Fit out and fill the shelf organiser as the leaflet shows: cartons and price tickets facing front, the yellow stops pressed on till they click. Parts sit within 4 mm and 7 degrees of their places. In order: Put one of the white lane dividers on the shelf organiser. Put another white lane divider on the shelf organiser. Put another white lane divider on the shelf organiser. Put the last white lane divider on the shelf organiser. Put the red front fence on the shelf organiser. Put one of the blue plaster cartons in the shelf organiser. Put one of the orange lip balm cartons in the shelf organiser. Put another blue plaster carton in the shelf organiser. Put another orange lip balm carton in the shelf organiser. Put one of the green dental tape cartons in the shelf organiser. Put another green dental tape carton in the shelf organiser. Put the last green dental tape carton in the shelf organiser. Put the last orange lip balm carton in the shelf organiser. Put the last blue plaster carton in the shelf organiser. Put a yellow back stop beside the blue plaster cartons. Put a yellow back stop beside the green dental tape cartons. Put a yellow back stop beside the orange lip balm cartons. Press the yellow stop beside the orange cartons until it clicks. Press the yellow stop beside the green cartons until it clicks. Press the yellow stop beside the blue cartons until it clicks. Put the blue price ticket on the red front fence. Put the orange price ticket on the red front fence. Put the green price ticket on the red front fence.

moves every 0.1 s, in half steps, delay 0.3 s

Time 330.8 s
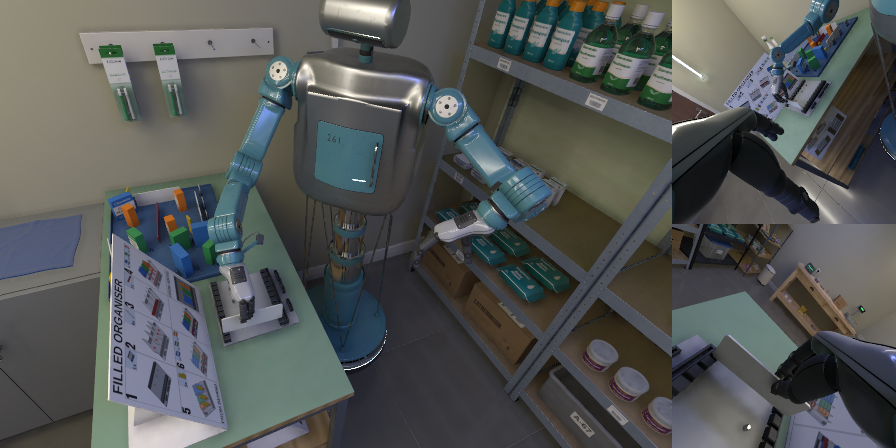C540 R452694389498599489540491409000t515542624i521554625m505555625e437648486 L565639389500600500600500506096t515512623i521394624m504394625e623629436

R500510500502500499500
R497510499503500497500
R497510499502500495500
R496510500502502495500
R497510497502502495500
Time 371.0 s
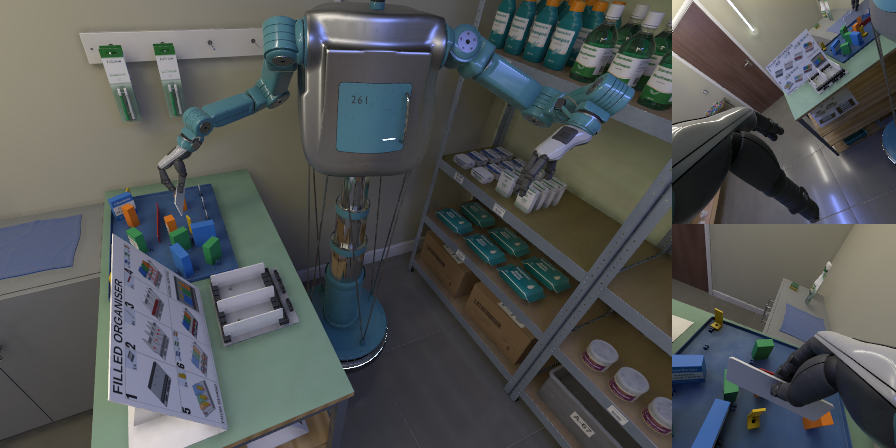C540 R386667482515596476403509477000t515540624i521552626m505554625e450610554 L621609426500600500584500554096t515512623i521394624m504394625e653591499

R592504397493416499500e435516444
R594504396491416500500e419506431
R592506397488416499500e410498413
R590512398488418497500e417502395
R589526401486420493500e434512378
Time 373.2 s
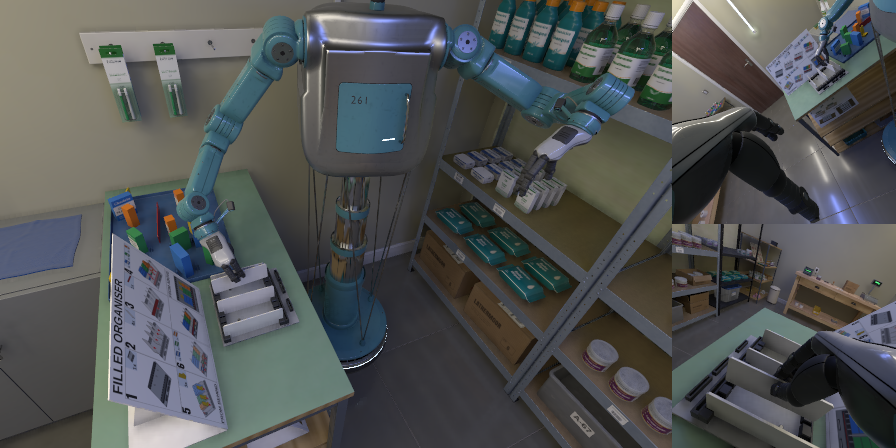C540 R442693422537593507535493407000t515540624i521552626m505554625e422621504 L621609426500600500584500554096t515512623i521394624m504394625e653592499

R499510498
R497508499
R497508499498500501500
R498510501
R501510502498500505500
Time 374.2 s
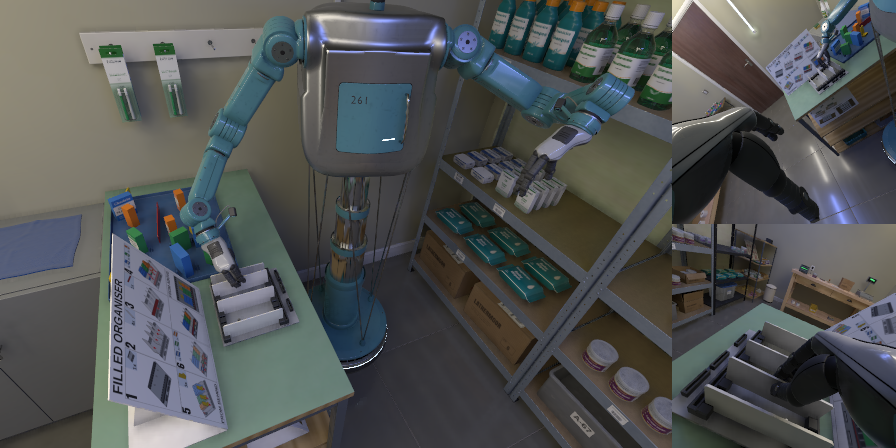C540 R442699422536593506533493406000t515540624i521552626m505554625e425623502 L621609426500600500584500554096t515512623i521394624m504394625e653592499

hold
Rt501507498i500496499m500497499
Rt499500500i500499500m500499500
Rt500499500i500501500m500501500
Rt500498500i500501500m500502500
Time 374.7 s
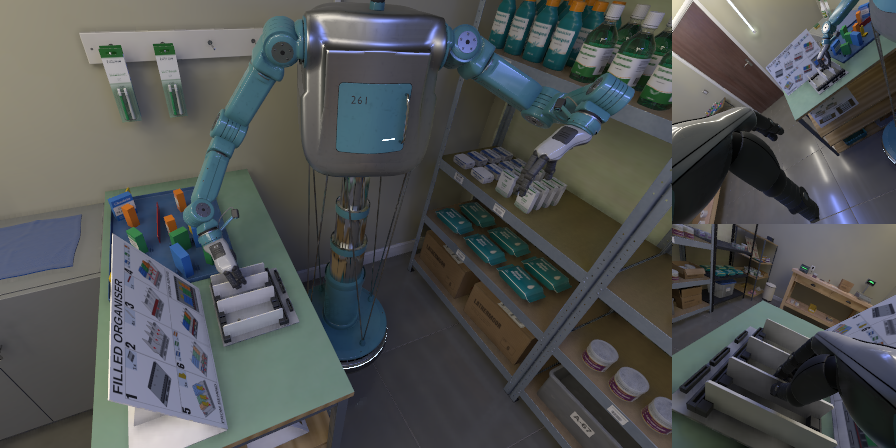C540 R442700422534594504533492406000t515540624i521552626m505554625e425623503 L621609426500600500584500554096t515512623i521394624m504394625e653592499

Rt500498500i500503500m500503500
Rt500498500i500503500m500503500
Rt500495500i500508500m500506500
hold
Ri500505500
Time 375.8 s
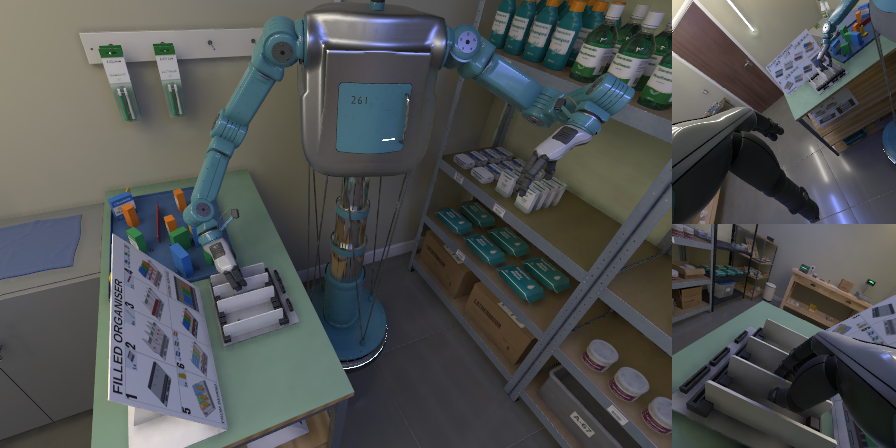C540 R442700422534594504533492406014t515532624i521561625m505562626e425623503 L621609426500600500584500554096t515512623i521394624m504394625e653592499

R469444529496518506500
R447446552492530510500
R424462574490542516500
R409478585491550519500
R402486588493554519500e548480608
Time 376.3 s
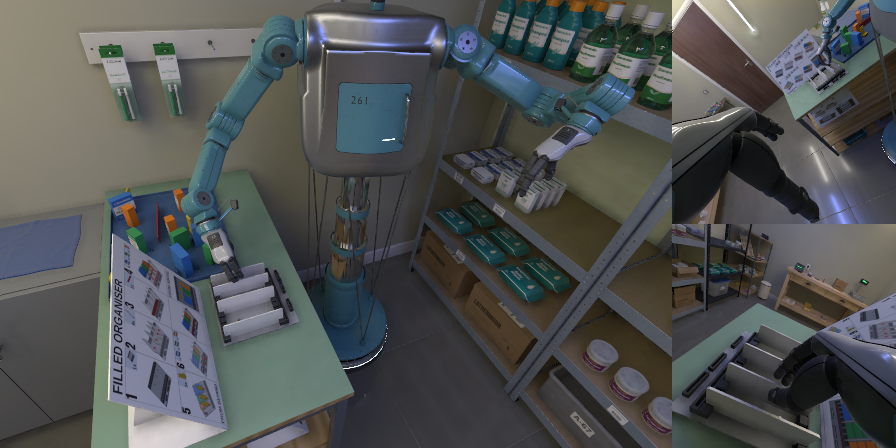C540 R439692425531595501528492404014t515532624i521561625m505562626e421619511 L621609426500600500584500554096t515512623i521394624m504394625e653592499

R401490586495556518500
R399492587499556518500
R398494585503556516500
R398494585506556513500
R397494584507558510500
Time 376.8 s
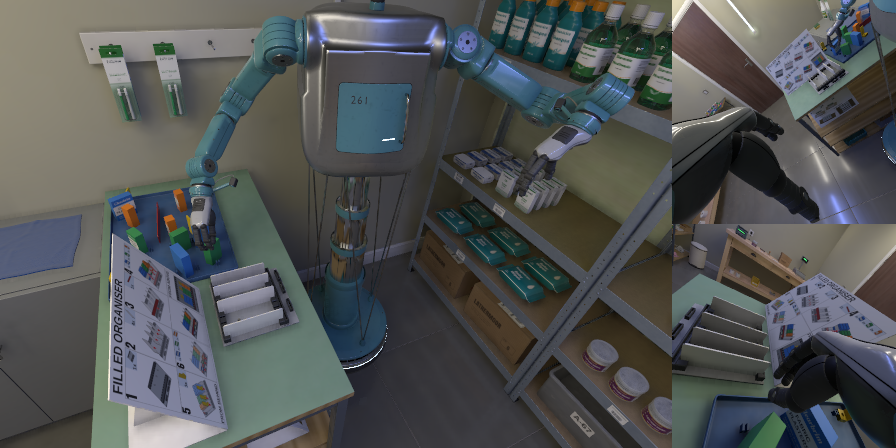C540 R415685446513598484485486402014t515532624i521561625m505562626e428611540 L621609426500600500584500554096t515512623i521394624m504394625e653592499

R396494582508558507500
R397496584509558505500
R396496582509558500500
R397500579508558499500
R398508576507556497500
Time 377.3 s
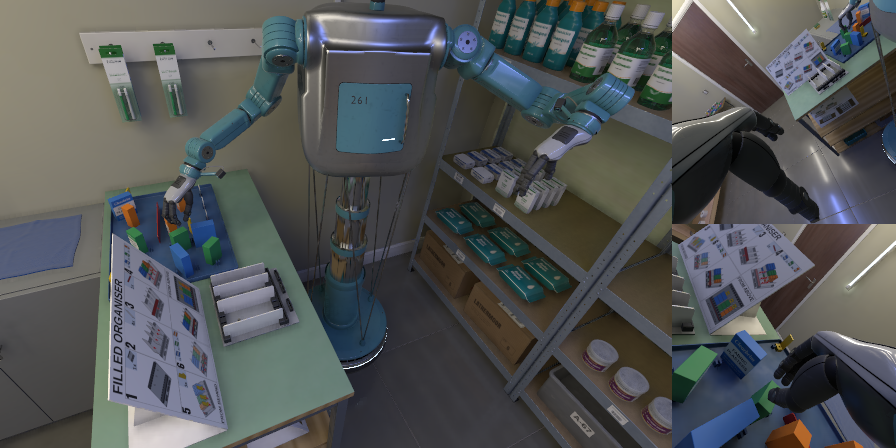C540 R387682468494599487440486421014t515532624i521561625m505562626e446615547 L621609426500600500584500554096t515512623i521394624m504394625e653592499

R416522562505546496500
R446534540505532496500
R474532520503518497500
R493518508
hold
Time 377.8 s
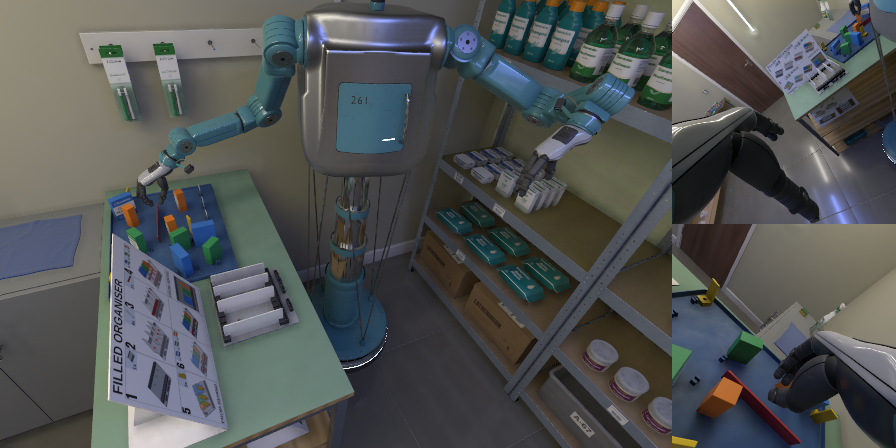C540 R361683489492600496410491458014t515532624i521561625m505562626e446621538 L621609426500600500584500554096t515512623i521394624m504394625e653592499

hold
hold
hold
R500522500i500501500
R499544498
R498562496500498500500
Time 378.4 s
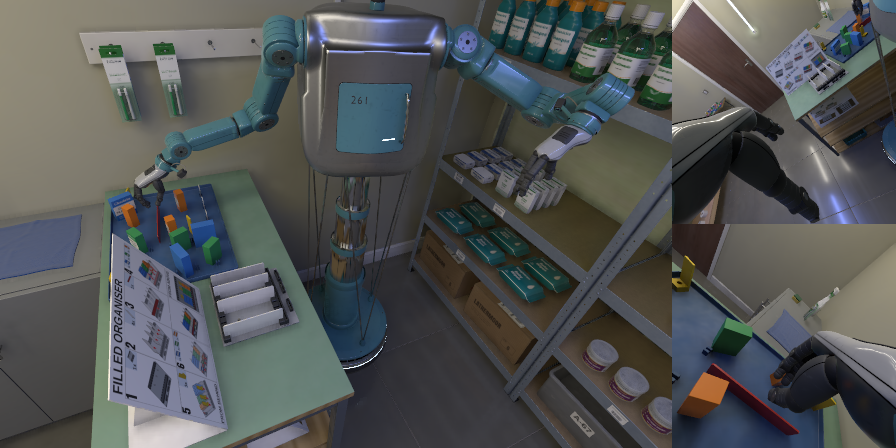C540 R357687491494600498406493465014t515532624i521561625m505562626e444623535 L621609426500600500584500554096t515512623i521394624m504394625e653592499

R499572498
R500564500
R501546502
R500522500
hold
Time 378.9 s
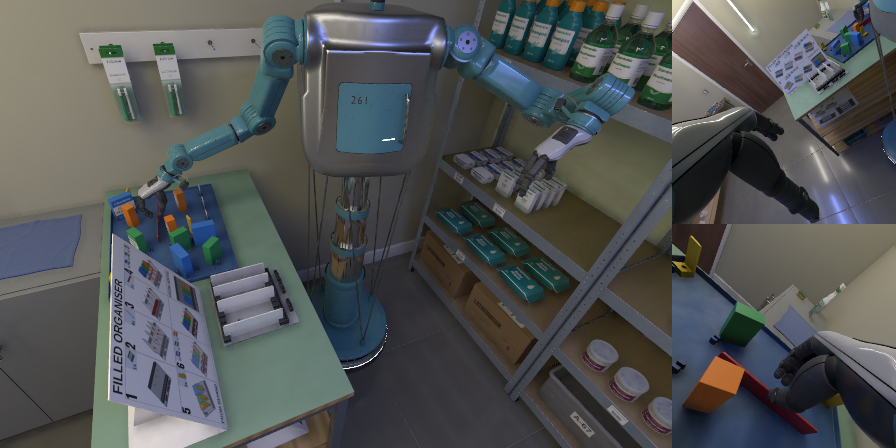C540 R357699491494600498407493465015t515532624i521562625m505562626e442624530 L621609426500600500584500554096t515512623i521394624m504394625e653592499

hold
hold
Rt500505500i500496500m499494499
hold
Ri500496500m500495500
Rt500505500i500496500m500495500
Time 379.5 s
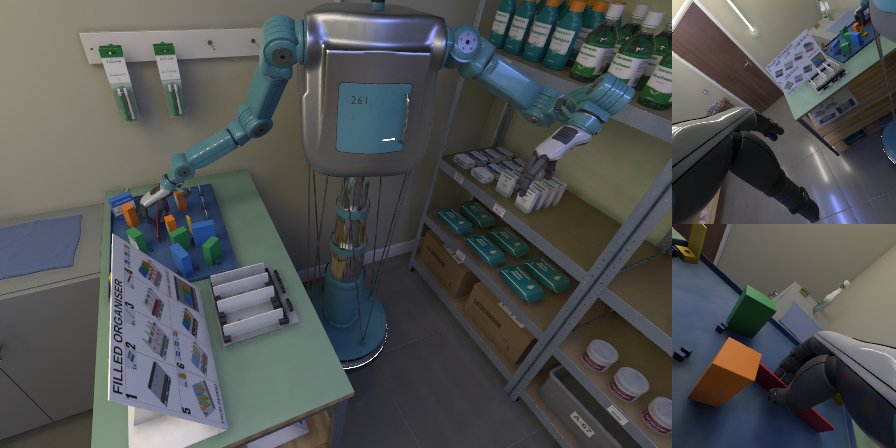C540 R357706491494600498407493465015t515532624i521562625m505562626e440625527 L621609426500600500584500554096t515512623i521394624m504394625e653592499

Rt500504500i500496500m500496500
Rt500504500i500495500m500495500
Rt501500500i500495500m500500499
Rt500502499i500498500m500499499
Rt501509497i499497498m500497498
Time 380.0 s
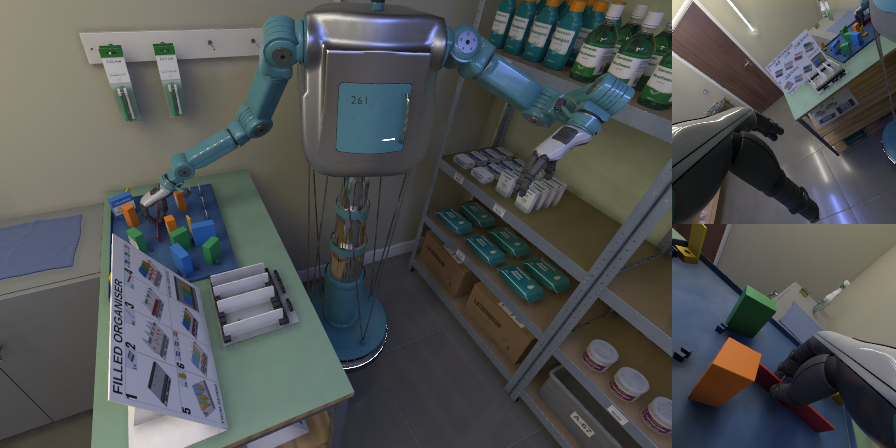C540 R357706491494600498407493465002t515538625i521556625m504554625e440625527 L621609426500600500584500554096t515512623i521394624m504394625e653592499

Rt501516495i499494497m500495499
Rt502519493i499491496m501494498
R500500500t502517494
Ri499490496m501493497
hold
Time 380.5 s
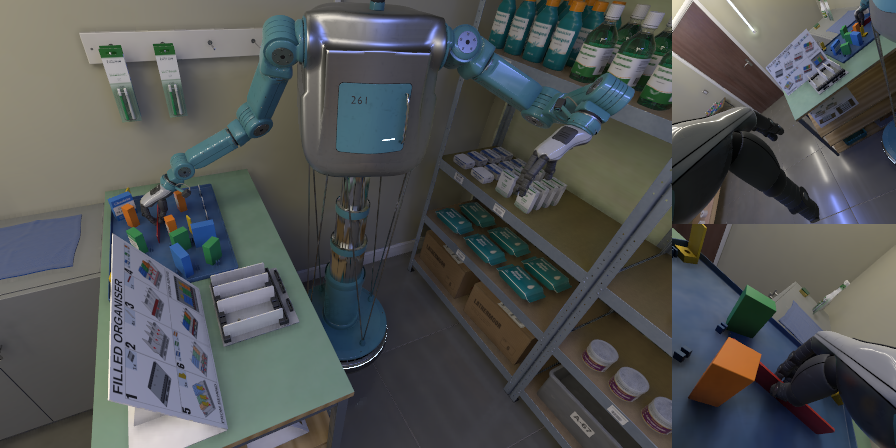C540 R357706491494600498407493465000t515540624i521554625m504553625e440625527 L621609426500600500584500554096t515512623i521394624m504394625e653592499

hold
R500480500
R500456500
R500424500
R505400498500498500500
R524392480500486500500e516480545
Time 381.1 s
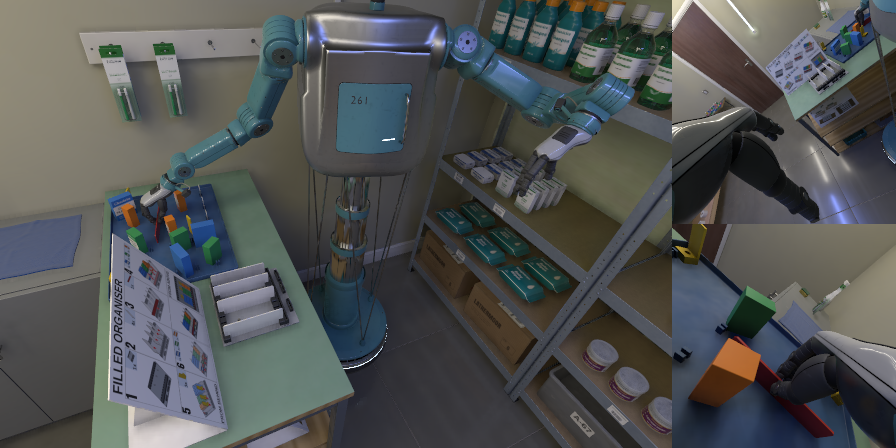C540 R357704491494600498407493465000t515541624i520554625m504553626e441625528 L621609426500600500584500554096t515512623i521394624m504394625e653592499

R546400462501470497500e507472550
R572428441502450495500e496466550
R592458426504436494500e483462545
R603482421504428494500e472462535
R605496422504424494500
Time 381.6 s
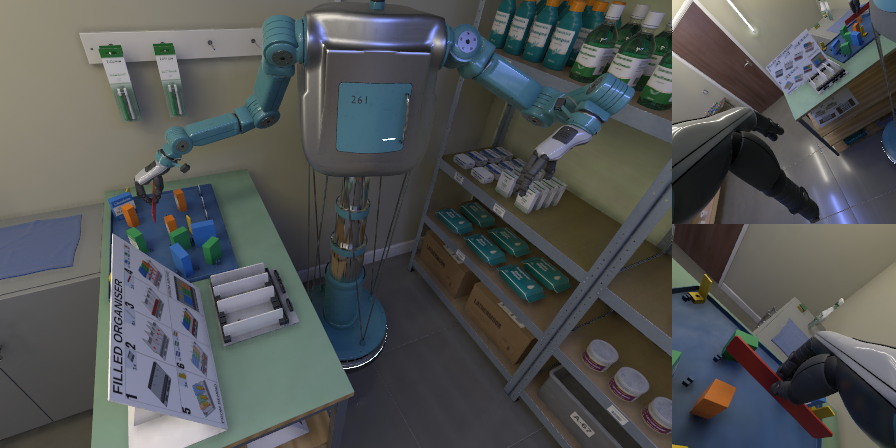C540 R362679487494600497411493455000t515541624i520554625m504553626e445621539 L621609426500600500584500554096t515512623i521394624m504394625e653591499

R607502421503420497500
R610504422501416497500
R609506427501412497500
R609506431501410497500t501516494i500490496e424474464
R608504434501410497500e427484445
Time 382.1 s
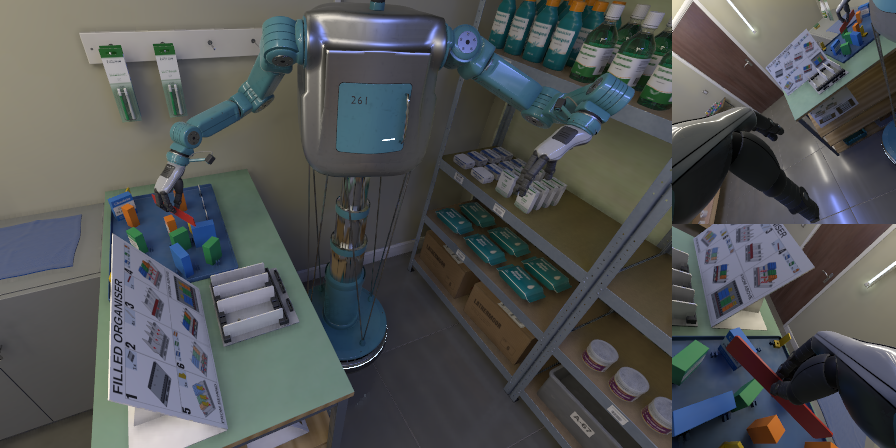C540 R388674466498600500457499410000t515541624i520554625m504553626e438611547 L621609426500600500584500554096t515512623i521394624m504394625e653592499

R606504434499410498500
R604504438498410496500
R602504443498410496500
R599504447498410496500
R597504447498412496500
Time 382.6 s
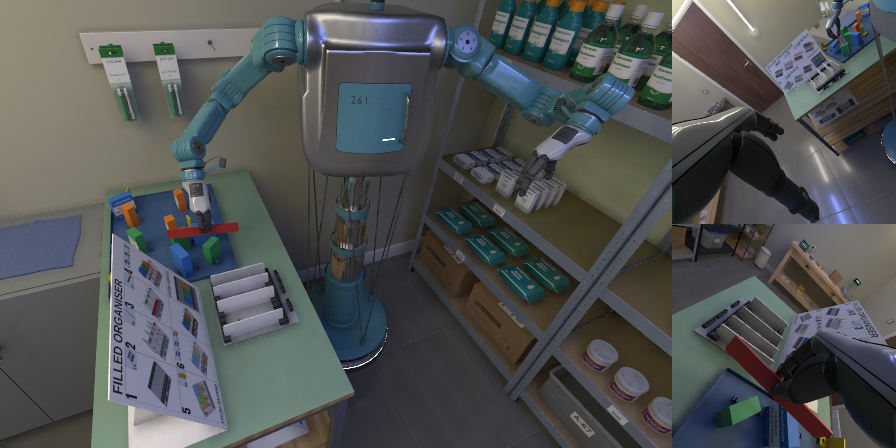C540 R417675448499600500536500407000t515541624i521554625m504553626e419606536 L621609426500600500584500554096t515512623i521394624m504394625e653592499

R593506449498412496500e496526375
R591512453498410495500
R590522455499410494500
R586536457500414496500
R575560462500426496500
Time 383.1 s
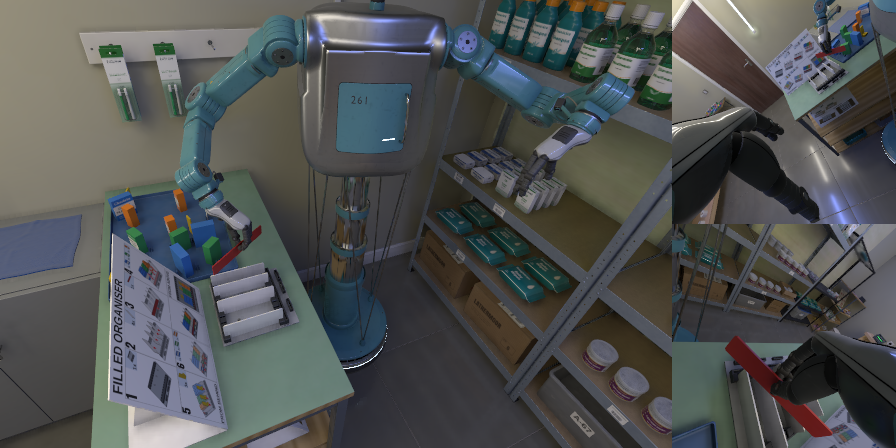C540 R444676434502600499593498463000t515541624i521554625m504553626e410609507 L621609426500600500584500554096t515512623i521394624m504394625e653591499

R561578470500440496500
R536574484499464498500
R513558494
R500534500
hold
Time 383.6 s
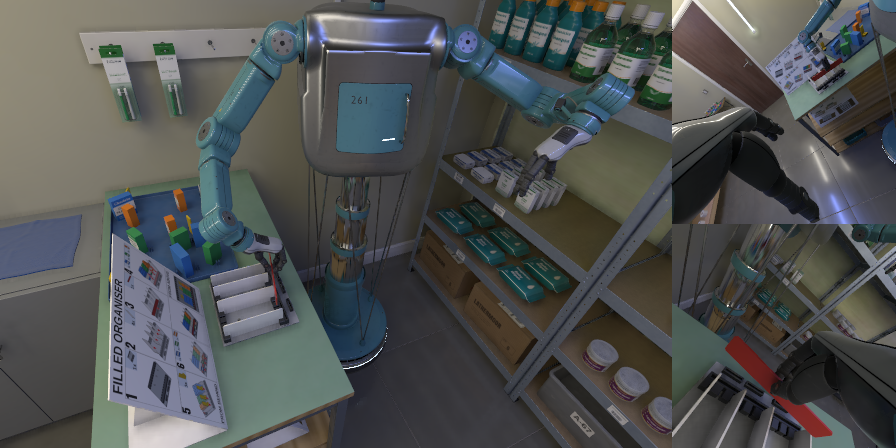C540 R465689423507600503593493535000t515541624i521554625m504553626e427619474 L621609426500600500584500554096t515512623i521394624m504394625e653591499

hold
hold
R500500500500500500500
hold
R497500497500496500500
R491502495502492499500
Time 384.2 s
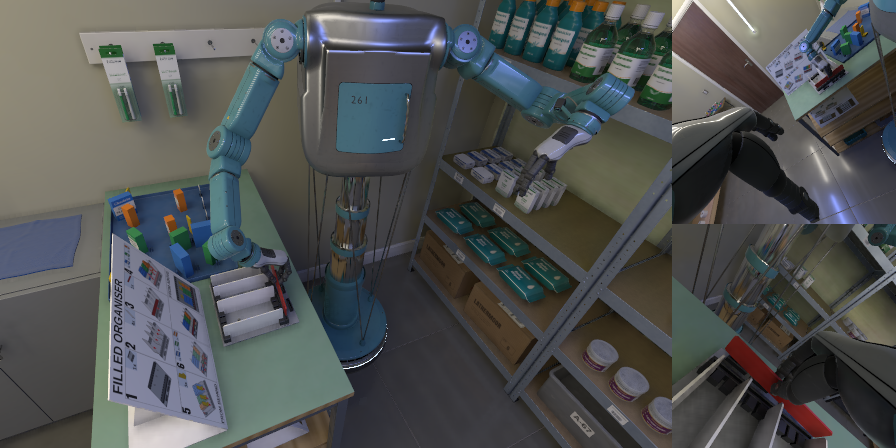C540 R467697423506600503591493540000t515541624i521554625m504553626e433620470 L621609426500600500584500554096t515512623i521394624m504394625e653591499

R490504493502490499500t500515494m500493496
R493506494502492499500
R497508497
R498510501
R501512502500498500500
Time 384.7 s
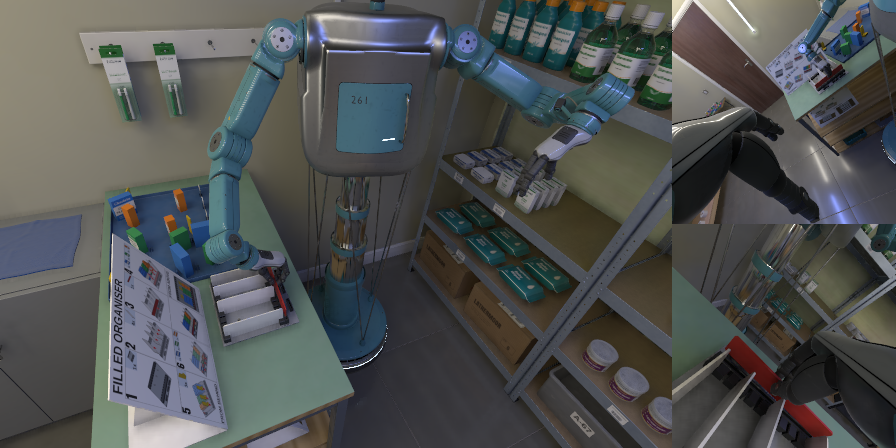C540 R466698422507600504589492545000t515541624i521554625m504553625e434620467 L621609426500600500584500554096t515512623i521394624m504394625e653591499

R500510500
R501508497
R500508496
R501510497498500501500
R500510500496500500500
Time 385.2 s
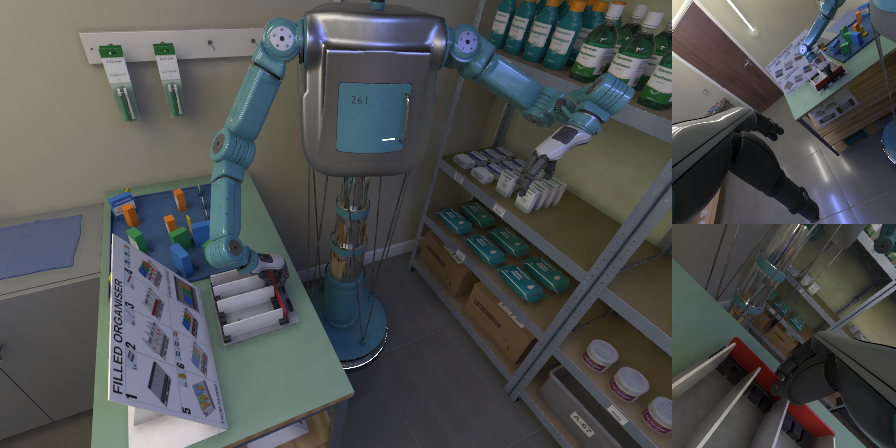C540 R465701422507600505588492547000t515540624i521554625m504553625e437620464 L621609426500600500584500554096t515512623i521394624m504394625e653591499

R499512503495500498500
R498510501
R499510503497502499500
R500500500501500502500
hold
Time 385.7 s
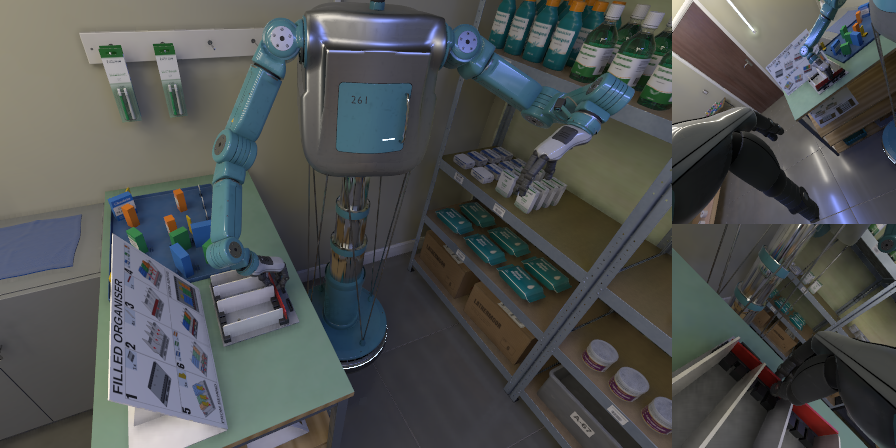C540 R465703421508600502588492547000t515541624i521554625m504553625e438620464 L621609426500600500584500554096t515512623i521394624m504394625e653591499

R501500497
hold
hold
hold
R499488498
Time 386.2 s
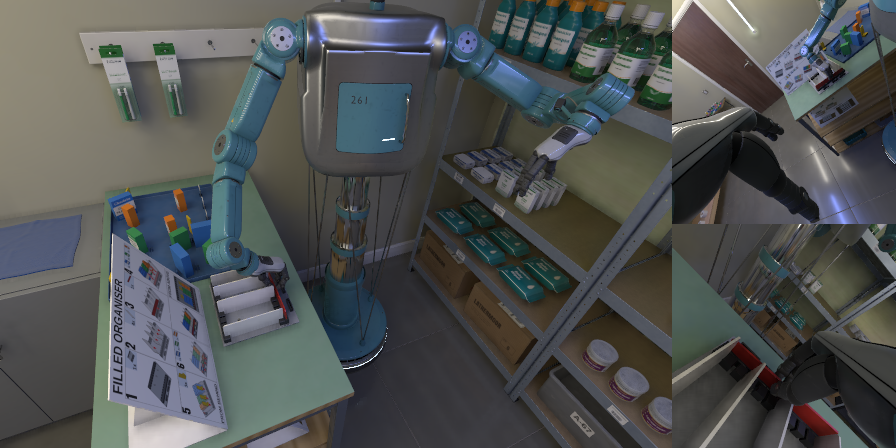C540 R465703422507600502588493547000t515541624i521554625m504553625e438620464 L621609426500600500584500554096t515512623i521394624m504394625e653592499

R499474498
R500468500
R501472502
R500484500
R498494501
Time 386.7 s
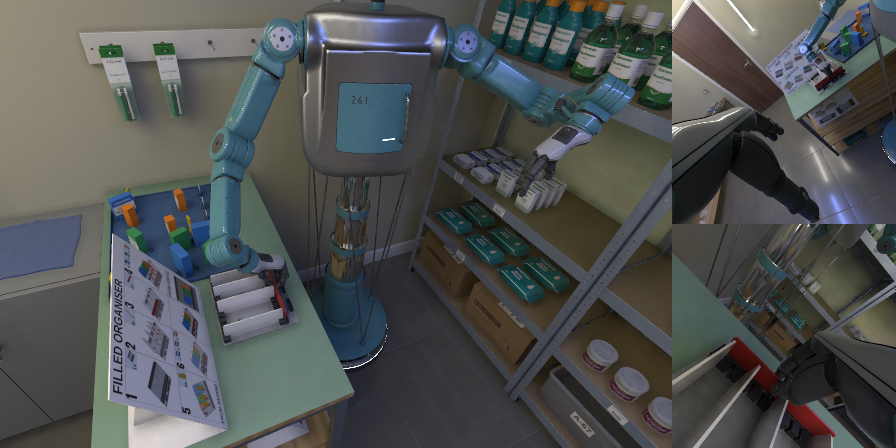C540 R465700421507600502588493547000t515541624i521554625m504553625e436620466 L621609426500600500584500554096t515512623i521394624m504394625e653591499

hold
hold
hold
R503504501503500501500
R503508501506502504500
R503510501510500507500t499515494m501494497
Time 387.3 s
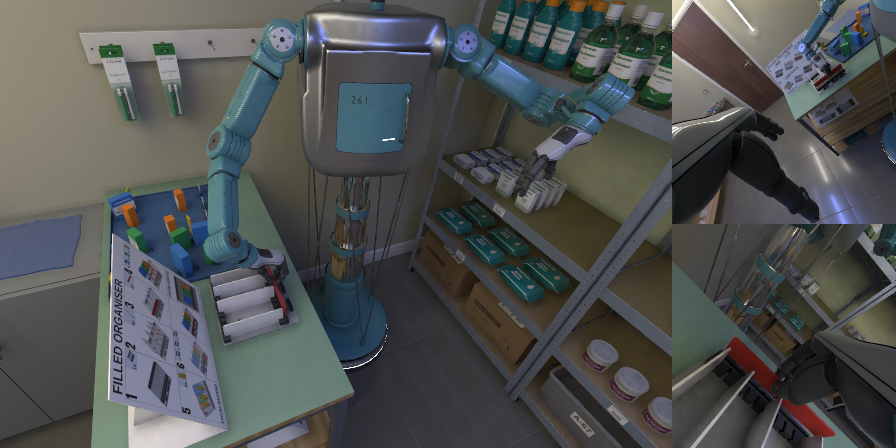C540 R465696421507600502588493547000t515541624i521554625m504553625e433619467 L621609426500600500584500554096t515512623i521394624m504394625e653591499

R501510502507500506500
R500510500
R500512500
R500510500
R502508499
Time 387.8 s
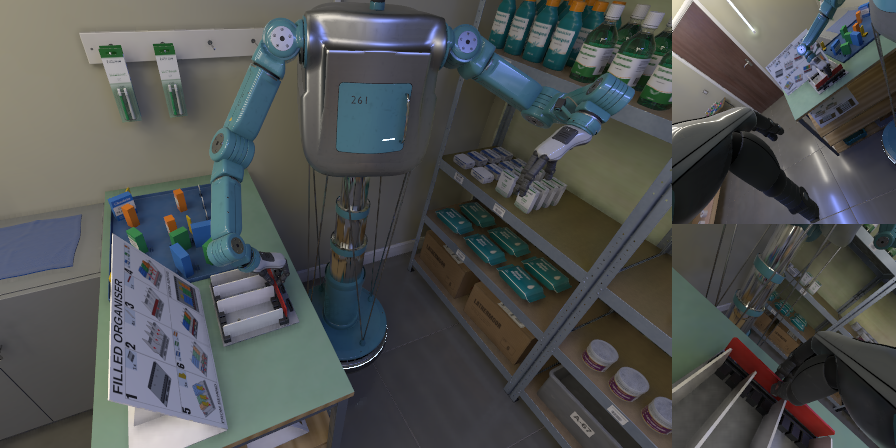C540 R465699422504600508589493546000t515540624i521554625m504553625e436619464 L621609426500600500584500554096t515512623i521394624m504394625e653591499

R501508497
R501508497
R500510500497500499500
R501512502
R499512503497500497500
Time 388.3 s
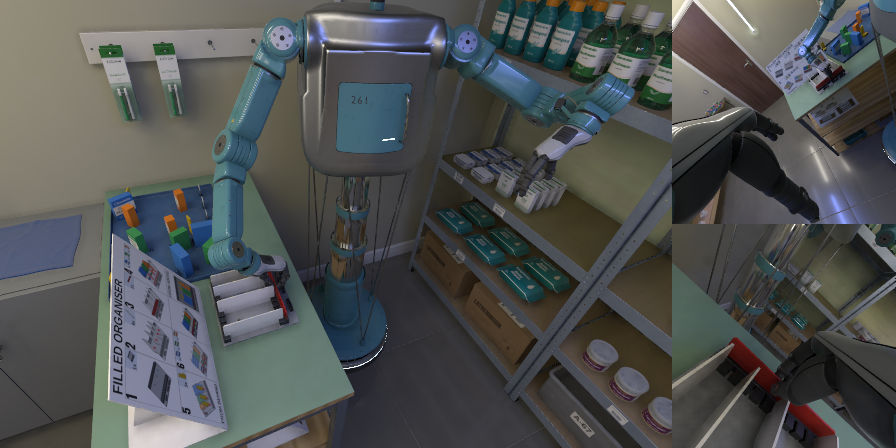C540 R465701422503600508589493546000t515540624i521554625m505553625e438619463 L621609426500600500584500554096t515512623i521394624m504394625e653591499

R499510503495500498500
R499510503495500498500
hold
hold
Rt500515494i499491496
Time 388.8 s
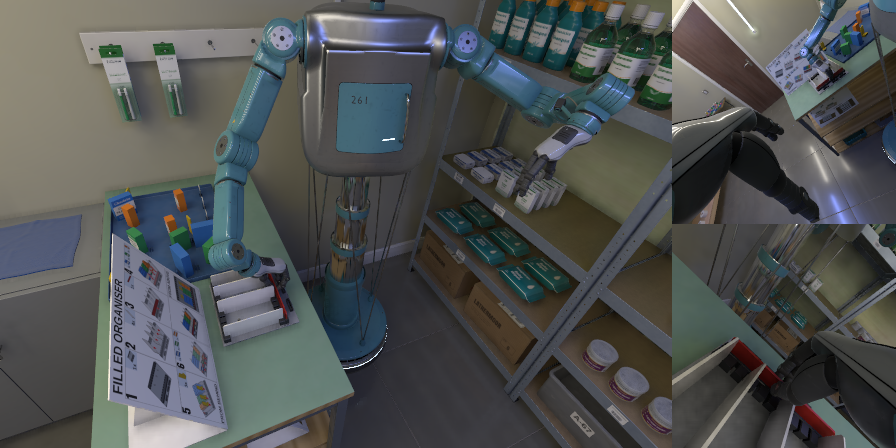C540 R465704422505600504589494546000t515540624i521554625m505553625e439620463 L621609426500600500584500554096t515512623i521394624m504394625e653591499

Rt500507498i500496498m500497499
Rt500499500i500501500m500501500
hold
Rt500498500i500502500m500502500
Rt500498500i500502500m500502500
Rt500497500i500503500m500503500
Rt500494500i500505500m500506500
Rt501493500
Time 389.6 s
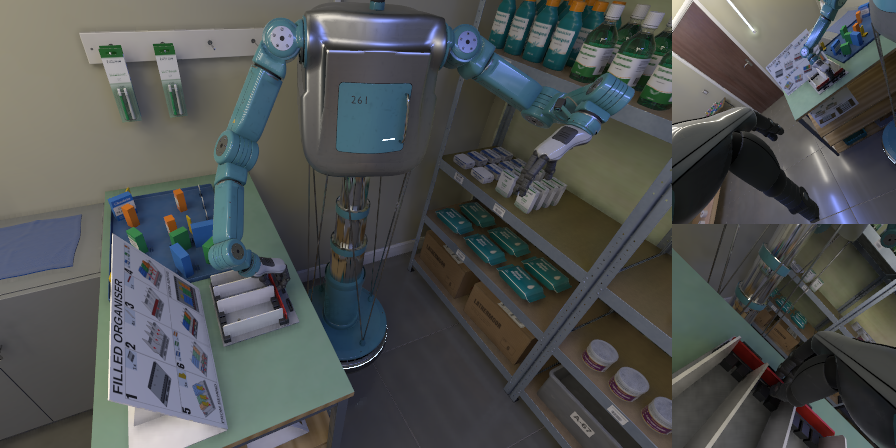C540 R465705422505600503588494546002t515538624i521556625m505555625e439620464 L621609426500600500584500554096t515512623i521394624m504394625e653591499

Rt501495500
hold
R498492501
R498480501
R500470500t500501500
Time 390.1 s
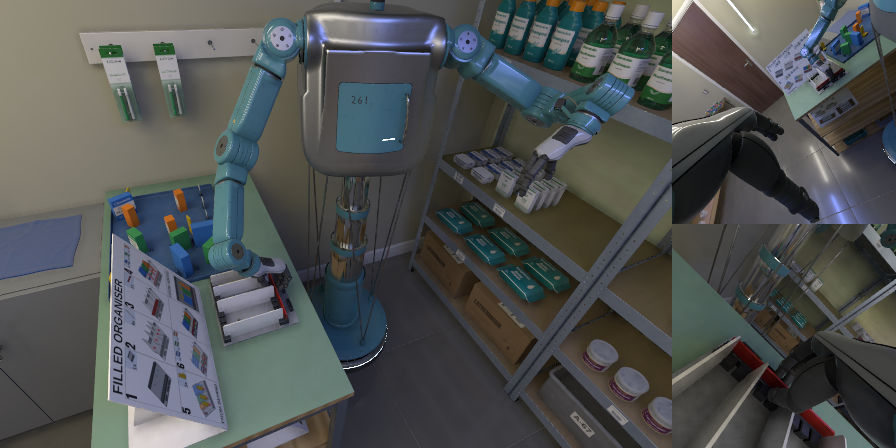C540 R466705422505600503588494546014t515532624i521561625m504561625e439620464 L621609426500600500584500554096t515512623i521394624m504394625e653591499

R500464500
R500472500
hold
hold
R500500500
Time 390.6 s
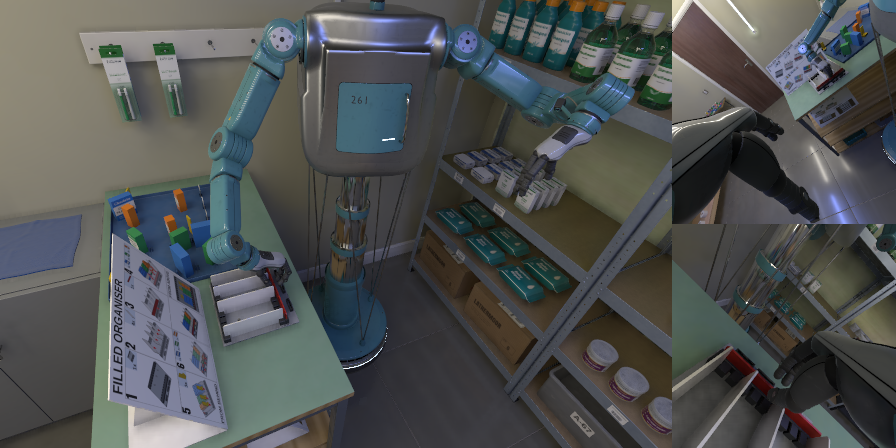C540 R465698422505600503589494546014t515532624i521561625m504561625e435620467 L621609426500600500584500554096t515512623i521394624m504394625e653591499

Rt500499500i500502500m500502500
R494486505503506501500t500493500i500507500m500507500
R482468513503514501500t500489500i500511500m500511500
R453462537506532504500
R421468562511556506500
R401476577516572506500
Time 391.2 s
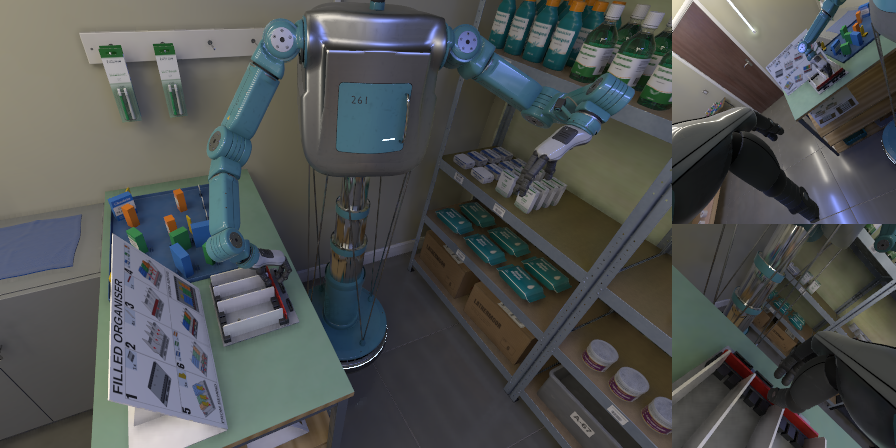C540 R465696422505600504589494545017t515531624i521563625m504563625e433620468 L621609426500600500584500554096t515512623i521394624m504394625e653591499

R393482583519576503500
R391484584520578500500
R390486582519580498500
R388486583520580495500
R386488587519578494500
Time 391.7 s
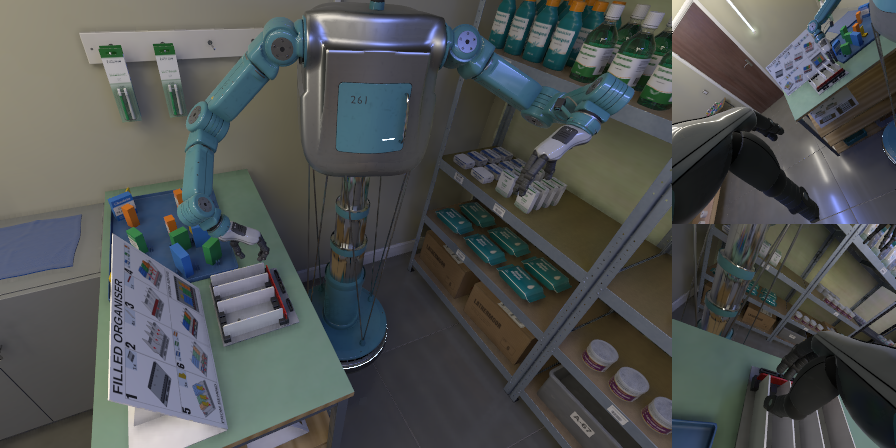C540 R444688439505599513600495495036t515522624i521572625m504572625e413612494 L621609426500600500584500554096t515512623i521394624m504394625e653592499

R387490586516578493500
R391492584516576491500
R409502572511562491500
R438514552507544492500
R467514530505524496500
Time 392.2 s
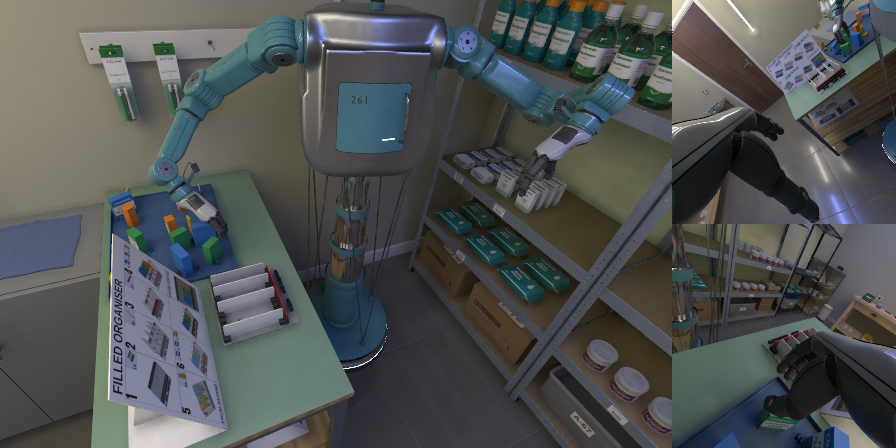C540 R416684462523595520570498429036t515521624i521572625m504572625e407600522 L621609426500600500584500554096t515512623i521394624m504394625e653592499

R488508512
R496502502501502502500
hold
R500502500
R500514500
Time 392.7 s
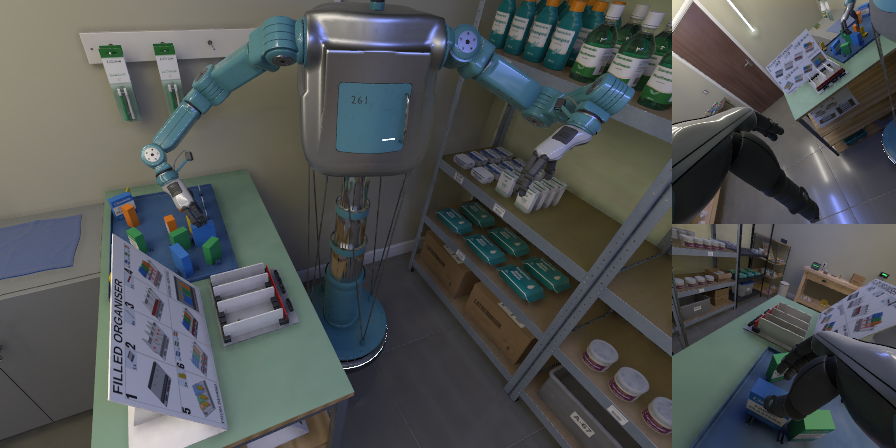C540 R402685474535592515541499409036t515521624i521572625m504572625e410601529 L621609426500600500584500554096t515512623i521394624m504394625e653592499

R497532499
R496540500501498502500
R497538499
R499526498
hold
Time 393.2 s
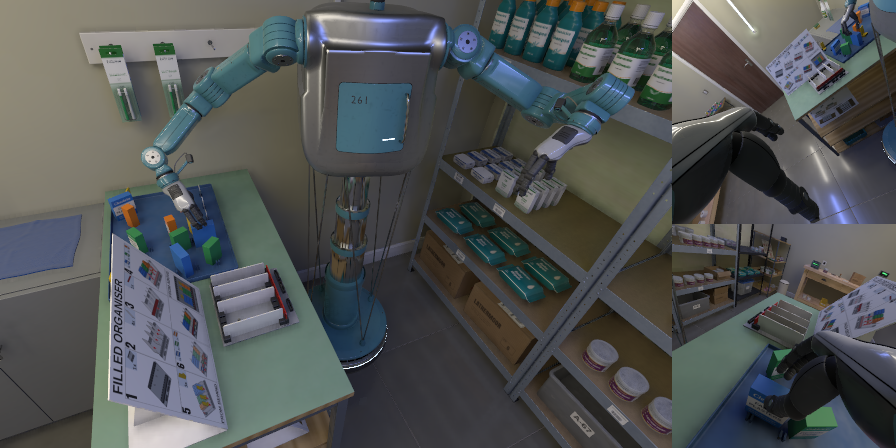C540 R401688473535593515541500409036t515521624i521572625m504572625e411603527 L621609426500600500584500554096t515512623i521394624m504394625e653591499

hold
R501500502
Rt500501500m500499500
Rt500505500i500496500m500495500
hold
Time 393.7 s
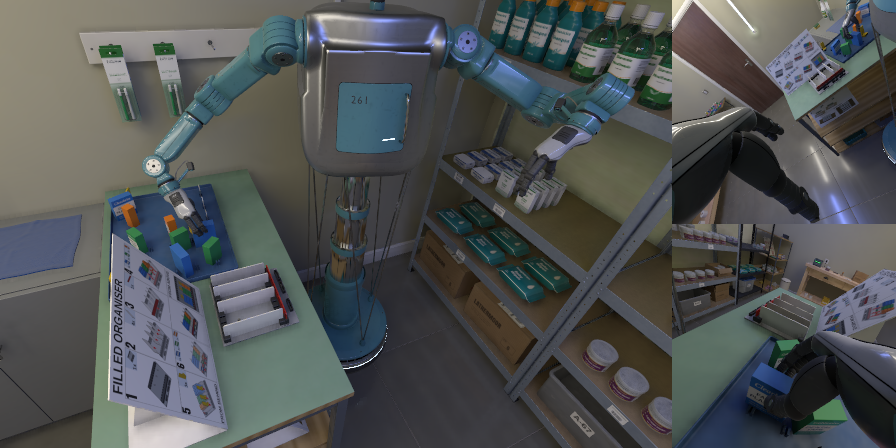C540 R401694473534593516542500409036t515521624i521572625m504572625e412606523 L621609426500600500584500554096t515512623i521394624m504394625e653591499

Rt500505500i500496500m500495500
Rt500504500i500496500m500495500
Rt500504500i500496500m500495500
Rt500501500i500496500m500499500
Rt500499500i500496500
Rt500504499i500499500m500498499
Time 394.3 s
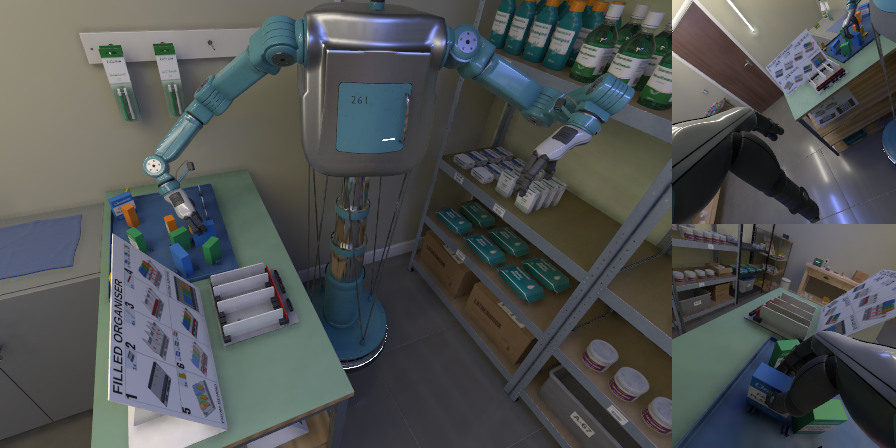C540 R401694473534593516542500409025t515527624i521568625m504567626e412606523 L621609426500600500584500554096t515512623i521394624m504394625e653591499

Rt500509498i500497499m500496499
Rt501513497i500496498m500495498
Rt501511497i499495498
Ri499494498m500495498
hold
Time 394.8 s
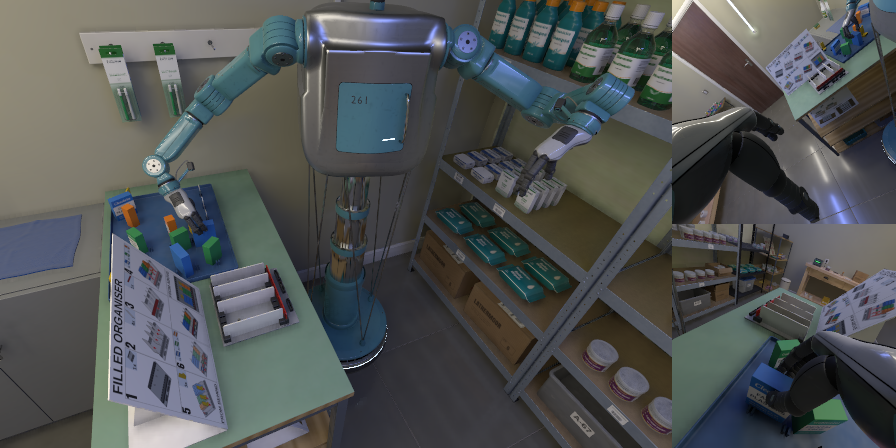C540 R401694473534593516542500409022t515528624i521565625m504565626e412606523 L621609426500600500584500554096t515512623i521394624m504394625e653591499

hold
R500480500e490482511
R500454500
R499424498
R502402490502502499500e485446544
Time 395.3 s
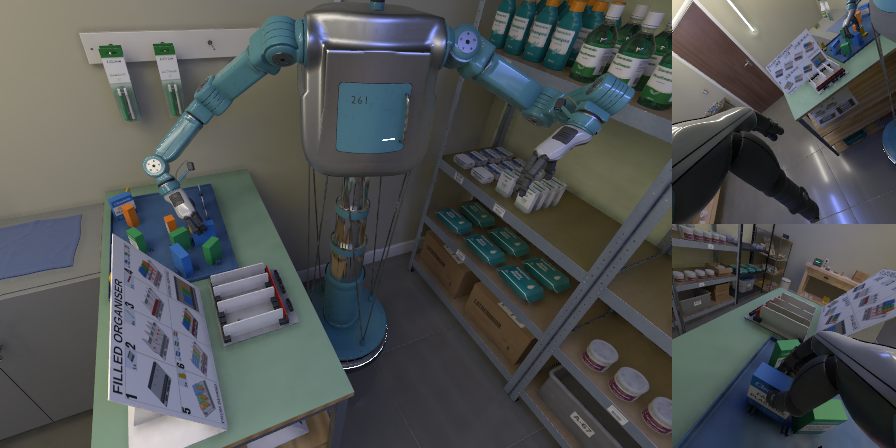C540 R401694473534593516542500409021t516529624i521565625m504565625e412606523 L621609426500600500584500554096t515512623i521394624m504394625e653591499

R507398457509508500500e492466526
R512410424517514503500e494494496
R518436398521520504500e481500463
R526460383523528503500
R538480380520536500500
